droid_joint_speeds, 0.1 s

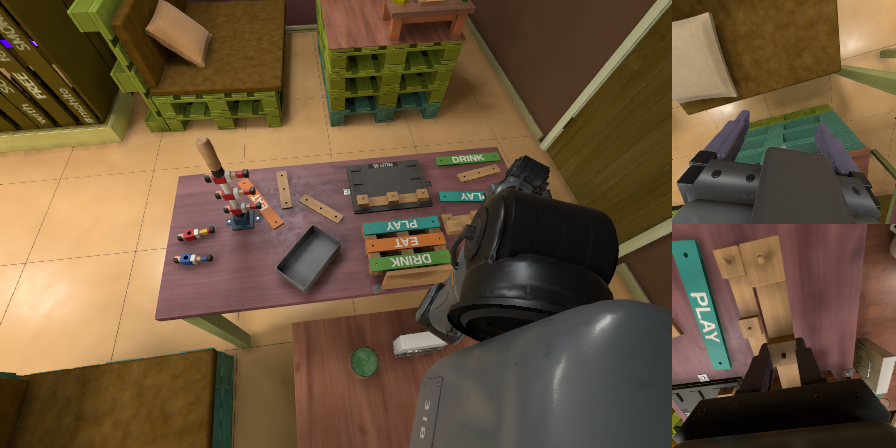R joints -2 -1 106 108 6 -107 -139, -80 -609 86, 0 0 -100, -46 89 0, 33. L joints 32 0 0 68 3 -100 -2, 608 251 110, 0 0 -100, 0 -100 0, 94. Torso joints 473. Base. Head -71 60. Camera 182 -62 829, 16 -47 -87, -94 -33 0

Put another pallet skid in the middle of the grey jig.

[-0.04, 0.07, -0.69, -0.04, 0.03, -0.01, 0.71, 0.85, -0.01, 0.00, 0.00, 0.01, 0.00, 0.00, 0.00, 0.00, 0.000, 0.000, 0.000, 0.00, 0.00, 0.00]
